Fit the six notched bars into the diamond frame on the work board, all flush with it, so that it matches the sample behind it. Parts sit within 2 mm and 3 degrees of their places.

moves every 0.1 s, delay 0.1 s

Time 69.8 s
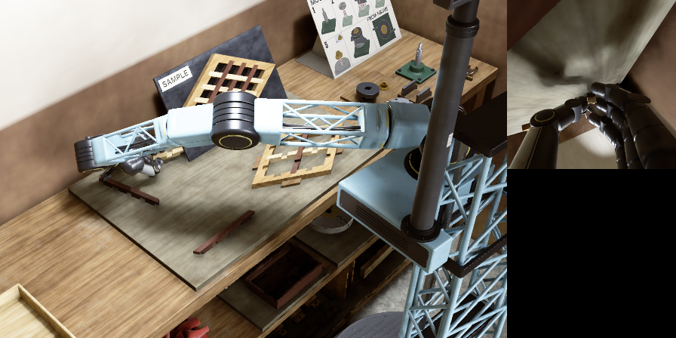C540 R428846676549556566449457574010t500483676i530507676m500516680r470505676e493755597

R513500531500507500500
R513501531500507500500
R514503531501506499500
R514502529501506499500
R516499529500505500500
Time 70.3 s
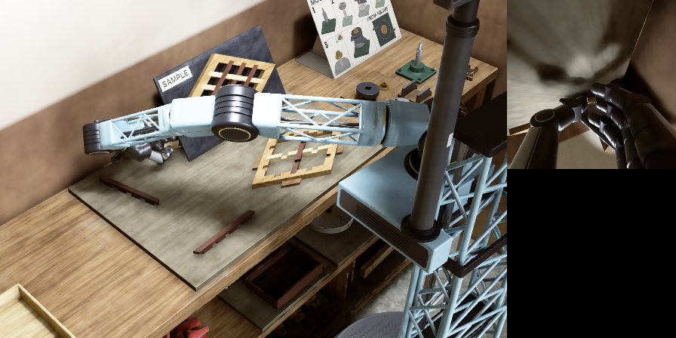C540 R435847691557555561457457579010t500483676i530507676m500516680r470506676e493758609

R517498529500504501500
R517501528500504500500
R512503522501504499500
R506502512
hold
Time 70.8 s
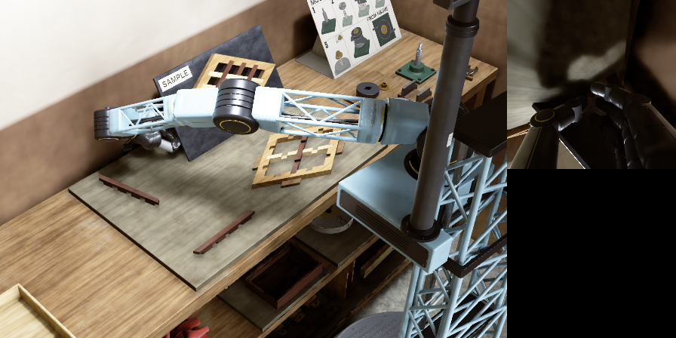C540 R442848704561555557463457582010t500483676i530507676m500516680r470506676e494760619

hold
hold
R501500501502500500500
R503500502506500502500
R504501504510500503500
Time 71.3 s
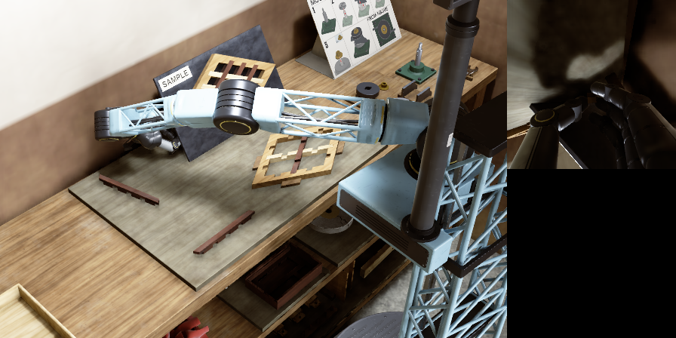C540 R443847705562554558463455581010t500483676i530507676m500516680r470506676e494760619

R504502504510500503500
R503503504509500502500
R504502504508501502500
R504502504507500502500
R504501504506499501500
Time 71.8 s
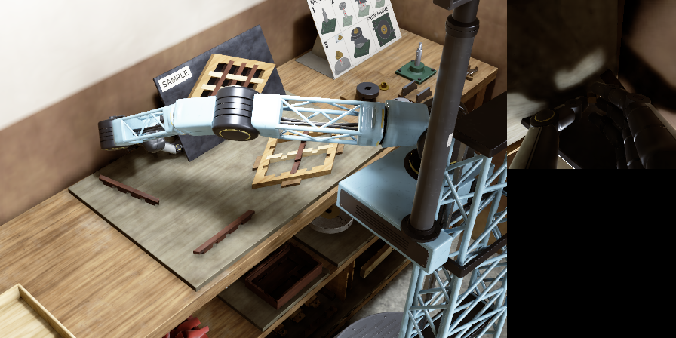C540 R445849707560547565467441573010t500483676i530507676m500516680r470506676e493762614

R505501503504499501500
R505501503502499500500
R505500504501498500500
R506500503
R504499501500499500500
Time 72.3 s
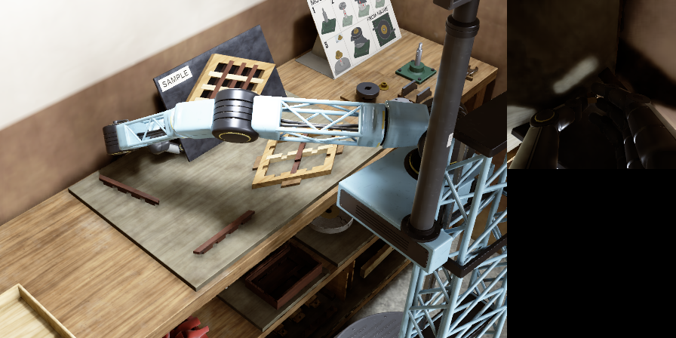C540 R447849709558544569465437569010t500483676i530507676m500516680r470506676e493761610

hold
Rt500511496m500483493r500499499
Rt500513495i500499500m500481493r500498499
R498499499t500516494i500497499m500480492r500496499
R488497494497501501500t500518493i500496499m500478491r500496499
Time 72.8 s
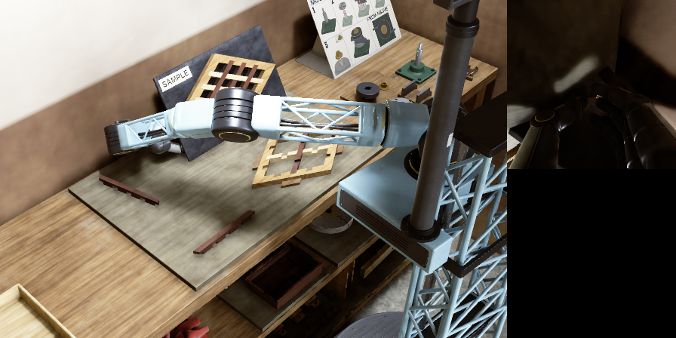C540 R447849709558543569465437569010t500484676i530507676m500517680r470505676e493760609

R477496486493502501500t500519491i500496498m500477490r500497499
R471496478493499500500t500516493i500498499m500478490
R470498472496494500500t500517492i500498499m500476489r500498499
R470498469498489502500t500514494i500500501m500476490r500500499
R472499469498488504500t500510495m500492498r500500501
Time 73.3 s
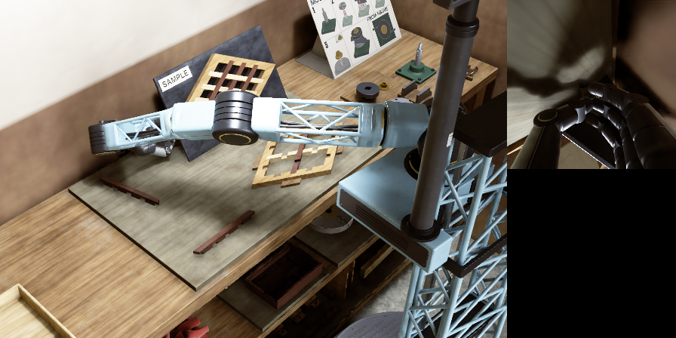C540 R435848699555549568462443572000t500491673i530503674m500509677r470501674e493763611

R476499466498488503500t500512494i500499500m500490497r500499500
R481500469499491502500t500514493i500497499m500488497r500498500
R490500482500495501500t500514493m500487496r500497499
Rt500514493
Rt500514493i500498499m500486495r500498499
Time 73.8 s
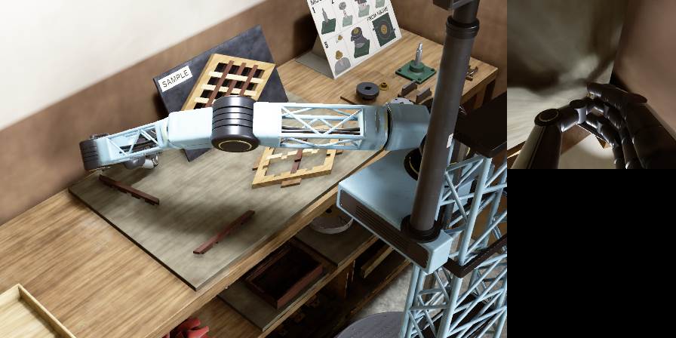C540 R425848686542552574453442567000t500493673i530501674m500510678r470500674e493758599

Rt500511494i500500501m500487495r500500501
Rt500506497i500503502m500490497r500503502
R501495499498500500500t500502498i500506502m500494498r500506502
R502489496495500499500t500493500i500512502m500502499r500513502
R502485493491499499500t500485502i500516503m500510500r500517503
